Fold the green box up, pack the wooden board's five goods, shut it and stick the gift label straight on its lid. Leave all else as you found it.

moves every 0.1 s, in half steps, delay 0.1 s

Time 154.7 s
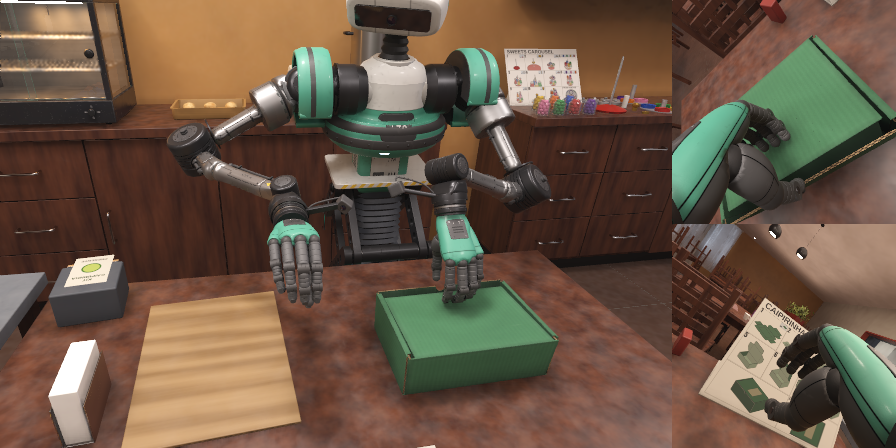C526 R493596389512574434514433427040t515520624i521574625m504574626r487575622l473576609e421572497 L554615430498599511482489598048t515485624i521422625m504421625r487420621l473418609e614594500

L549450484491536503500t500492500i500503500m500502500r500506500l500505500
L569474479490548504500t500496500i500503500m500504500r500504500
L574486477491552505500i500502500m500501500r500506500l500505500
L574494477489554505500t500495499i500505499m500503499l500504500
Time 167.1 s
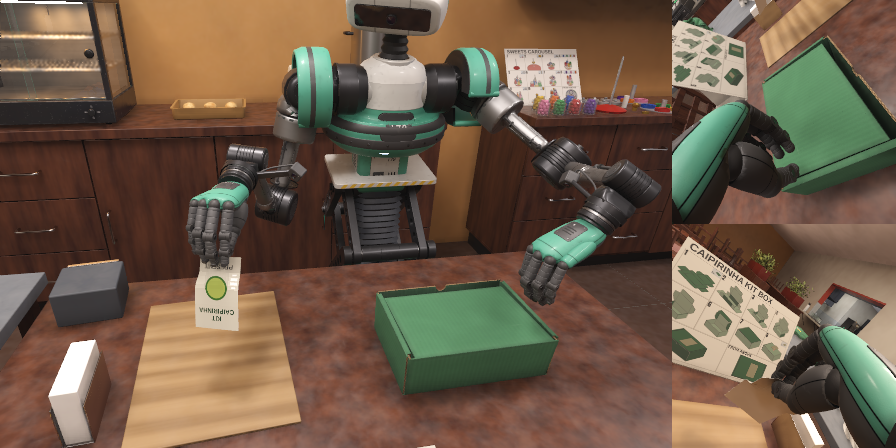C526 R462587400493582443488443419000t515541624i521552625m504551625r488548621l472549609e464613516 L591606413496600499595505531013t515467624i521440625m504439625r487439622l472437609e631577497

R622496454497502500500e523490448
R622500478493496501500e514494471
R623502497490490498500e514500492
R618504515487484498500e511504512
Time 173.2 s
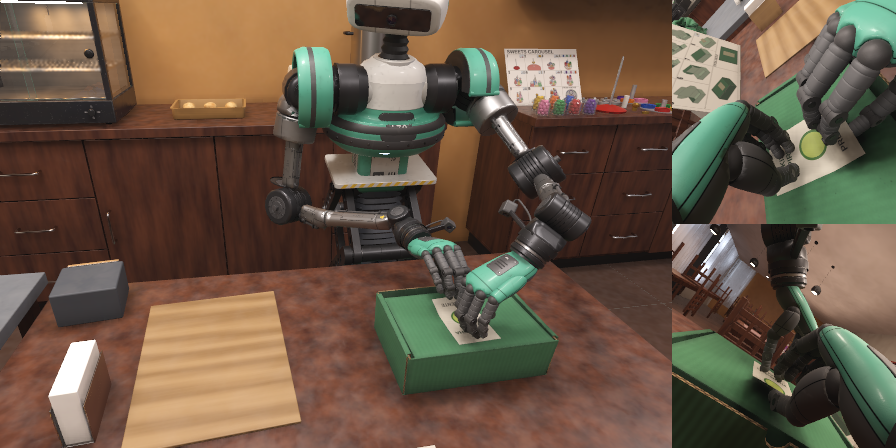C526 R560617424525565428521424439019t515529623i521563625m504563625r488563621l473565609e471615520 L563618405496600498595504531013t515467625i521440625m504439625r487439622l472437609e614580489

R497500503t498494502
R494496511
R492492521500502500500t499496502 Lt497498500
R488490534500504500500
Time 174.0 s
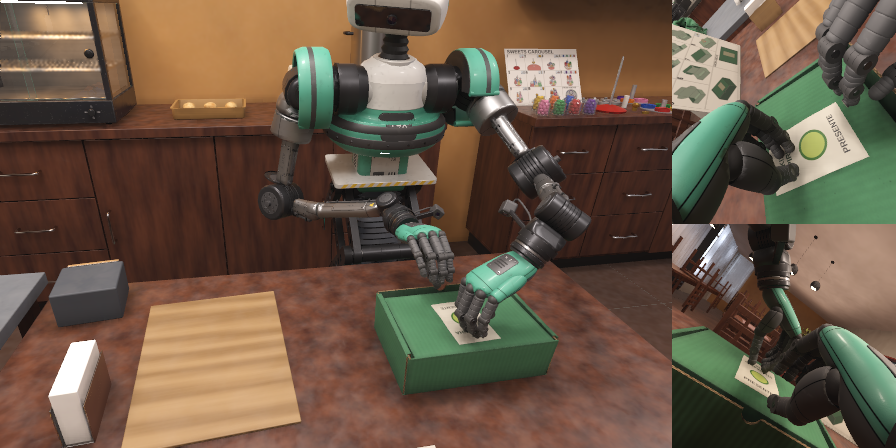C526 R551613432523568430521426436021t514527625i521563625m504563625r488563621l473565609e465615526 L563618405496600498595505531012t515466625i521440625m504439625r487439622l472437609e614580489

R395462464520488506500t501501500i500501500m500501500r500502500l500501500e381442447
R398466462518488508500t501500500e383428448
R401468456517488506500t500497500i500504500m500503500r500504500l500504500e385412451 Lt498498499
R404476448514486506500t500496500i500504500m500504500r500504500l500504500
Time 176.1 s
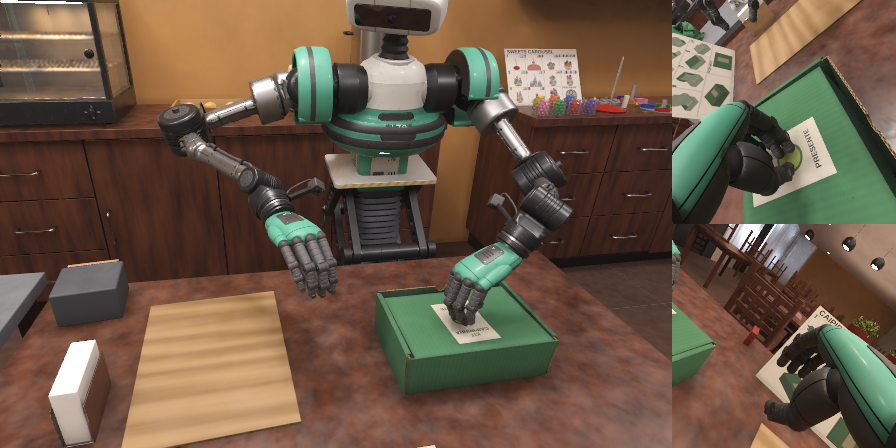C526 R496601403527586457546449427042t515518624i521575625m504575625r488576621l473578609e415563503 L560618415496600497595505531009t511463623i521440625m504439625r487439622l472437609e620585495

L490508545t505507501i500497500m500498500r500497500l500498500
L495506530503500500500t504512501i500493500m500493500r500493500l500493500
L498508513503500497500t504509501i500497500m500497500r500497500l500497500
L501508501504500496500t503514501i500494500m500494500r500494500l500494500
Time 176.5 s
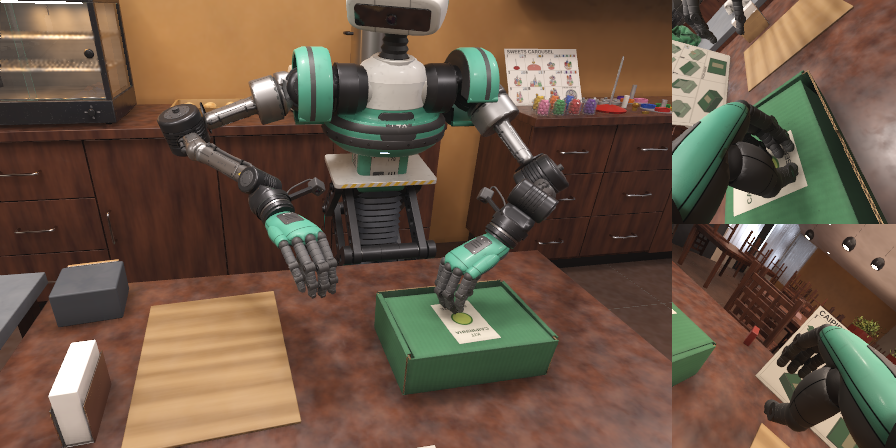C526 R496601403527586457546449427042t515518624i521575625m504575625r488576621l473578609e415563503 L558619422496600497595505531013t515466624i521438625m504438625r487437622l472436609e623588500

L502508496503502494500t502519501i500491500m500491500r500492500l500491500
L506506480t502520501
L511508462501500499500t500518500
L514508451t498512500
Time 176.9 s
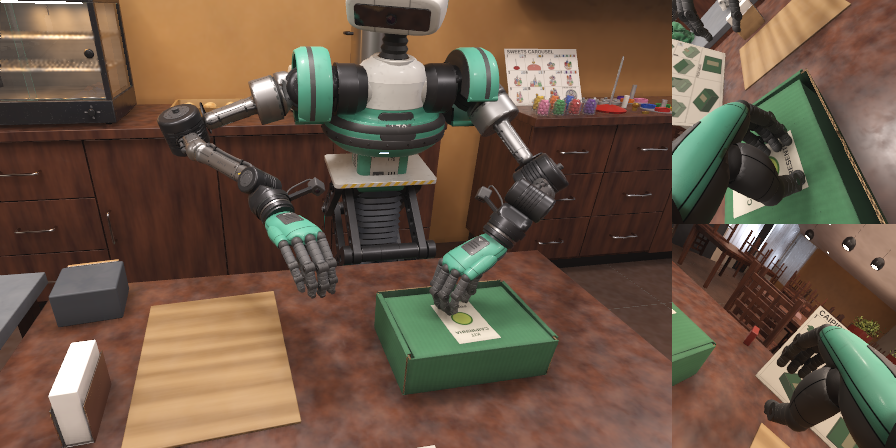C526 R496601403527586457546449427042t515518624i521575625m504575625r488576621l473578609e415563503 L558619421499600499595501530038t519480624i521428625m504428625r487427622l472425609e621587498

L514508448t495505500
L514508448t496497500
L514508448t496494500m499498501
L514508448t495492500
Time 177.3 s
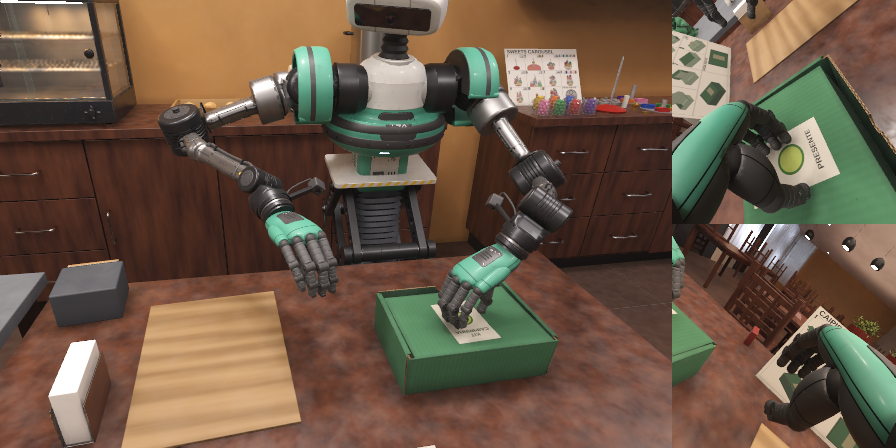C526 R496601403527586457546449427042t515518624i521575625m504575625r488576621l473578609e415563503 L560619413498600500595502530050t519491624i521426625m504427624r487426622l472423609e616583492

L514508451t495492500
L510510466t496493500
Lt497497500r500501500l500502500
Lt499493500i500502500m500500501r500505500l500506500
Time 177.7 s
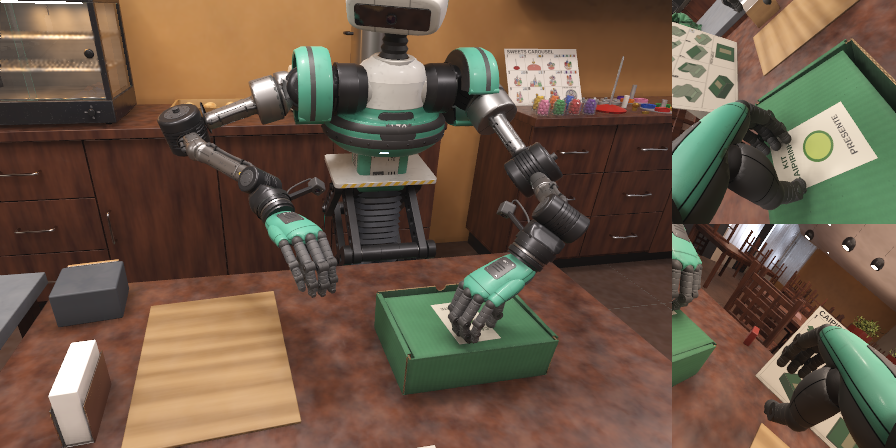C526 R496601403527586457546449427042t515518624i521575625m504575625r488576621l473578609e415563503 L562618403498600500595502530044t516485624i521426625m504427624r487426622l472423609e611577486

L503510497t499489498i500505499m500501500
L501496499t500487498i499506499m500502500
L501472499
L508444500499498501500t500492499i500501500m500501500
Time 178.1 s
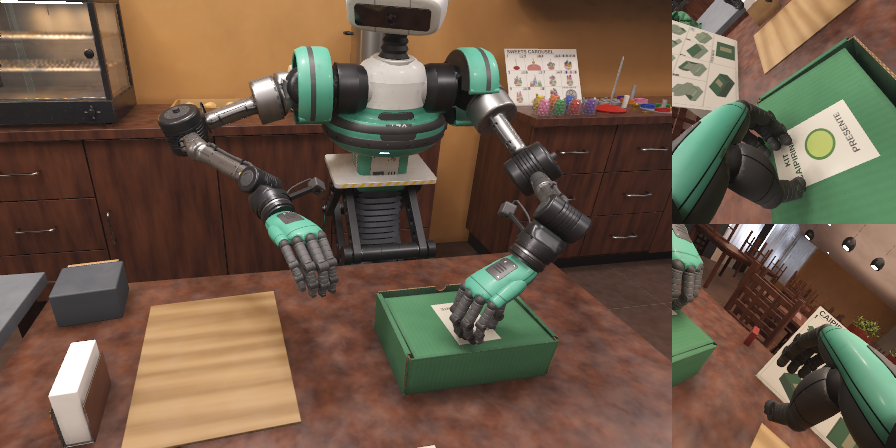C526 R496601403527586457546449427042t515518624i521575625m504575625r488576621l473578609e415563503 L563618403499600500595501530038t516481624i521430624m504427624r487431622l472429609e611577486

L539438515496490504500t499505501i500495501m500498501r500495500l500494500
L571450532496480507500t498510502i500494501m500497501r500494500
L592472542495474510500t499507502i500495501
L599484544495472510500t500503500
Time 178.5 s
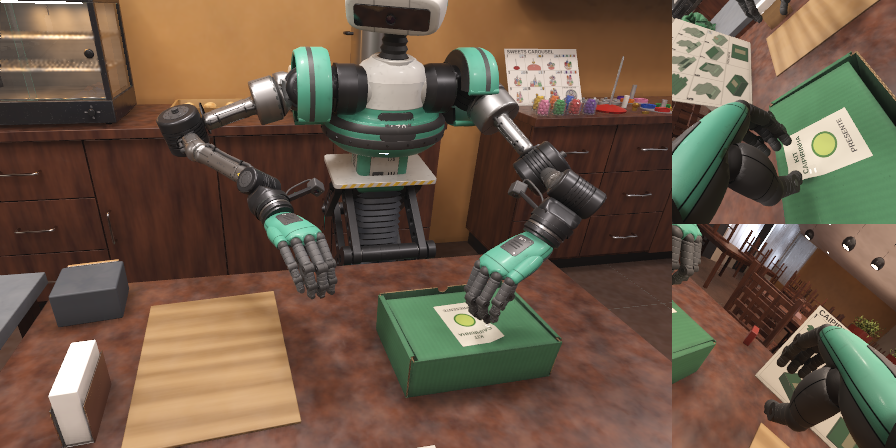C526 R496601402527586457546449427042t515518624i521575625m504575625r488576621l473578609e415563503 L569608405497600497593504537036t515478624i521428625m504427625r487427622l472425609e619578490

L601490543495472510500
L599488544494472508500
L596486544493472510500
L598488545494472511500
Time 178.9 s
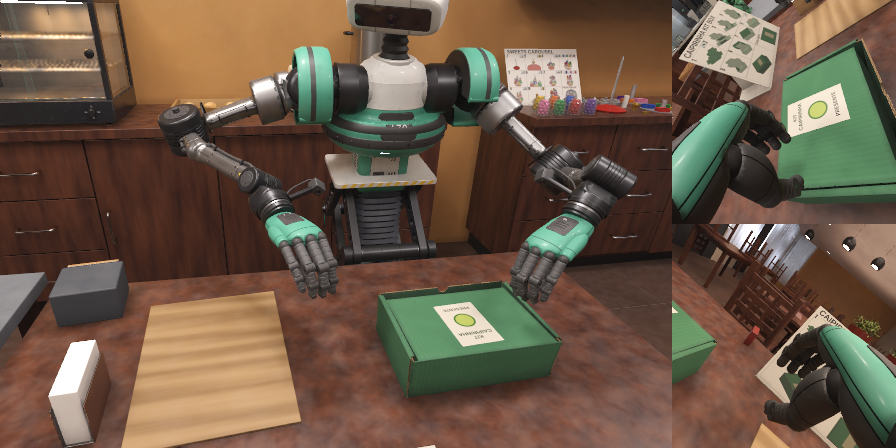C526 R496601403527586457546450427042t515518624i521575625m504575625r488576621l473578609e415563503 L590605414491599491583513554041t515481624i521426626m504426625r487425622l472423609e635583506

L599488544495474510500e557494584
L598488543495474510500i500499500m500499500l500499500e553486585
L598488543495472510500
L591488541495474510500
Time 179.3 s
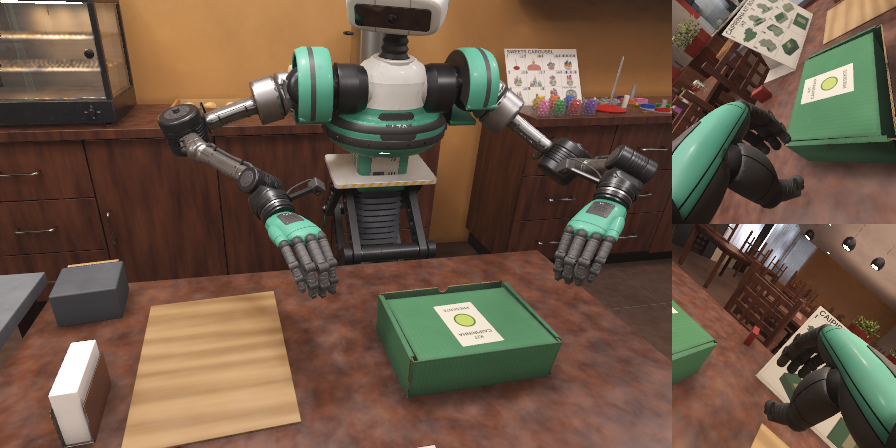C526 R496601403527586457546450427042t515518624i521575625m504575625r488576621l473578609e415563503 L607602422487598485572520567041t515481624i521426626m504426625r487425622l472423609e647583524

L559492527497484506500
hold
hold
hold
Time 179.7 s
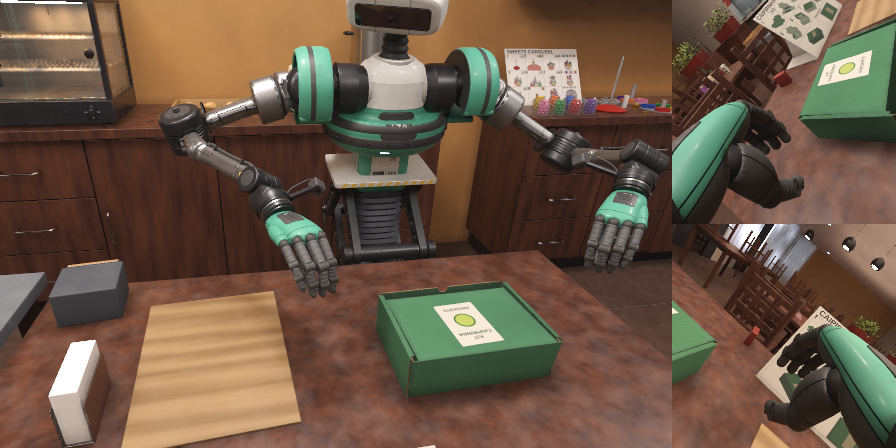C526 R496601403527586457546449427042t515518624i521575625m504575625r488576621l473578609e415563503 L622600428484596479560526576042t515481624i521425626m504425625r487425622l472422609e652580535

L500500500
hold
hold
hold
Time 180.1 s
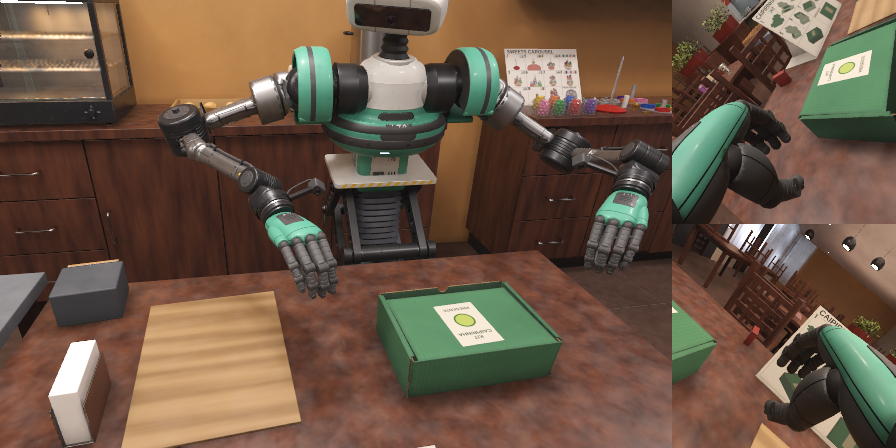C526 R496601403527586457546450427042t515518624i521575625m504575625r488576621l473578609e415563503 L622600428484597479560526576042t515481624i521425626m504425626r487425622l472422609e652580535

hold
hold
hold
hold
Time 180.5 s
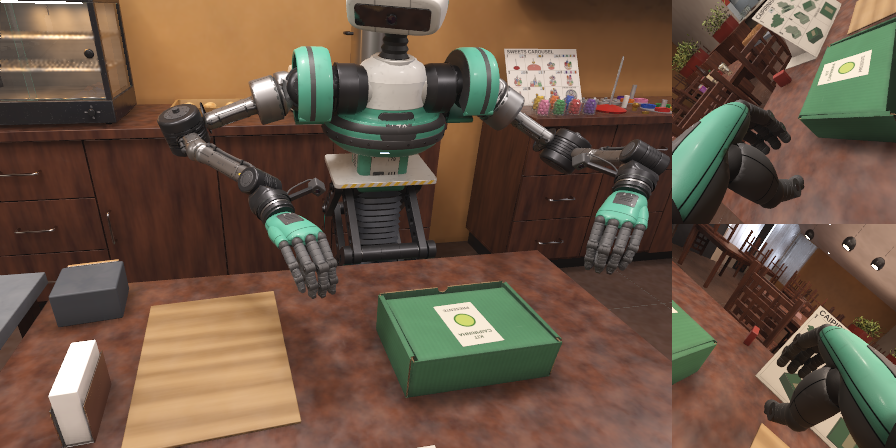C526 R496601403527586457546450427042t515518624i521575625m504575625r488576621l473578609e415563503 L622600428484597480560526576042t515481624i521425626m504425626r487425622l472422609e652580535

hold
hold
hold
hold
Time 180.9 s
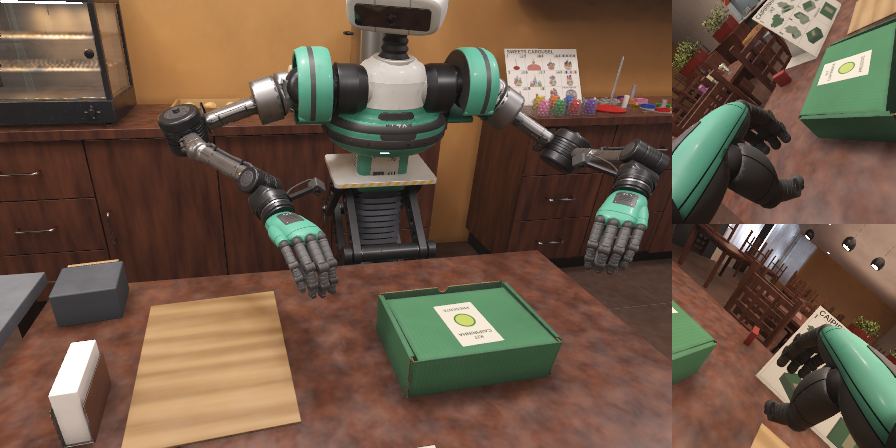C526 R496601403527586457546450427042t515518624i521575625m504575625r488576621l473578609e415563503 L622600428484597480560526576042t515481624i521425626m504425626r487425622l472422609e652580535

done
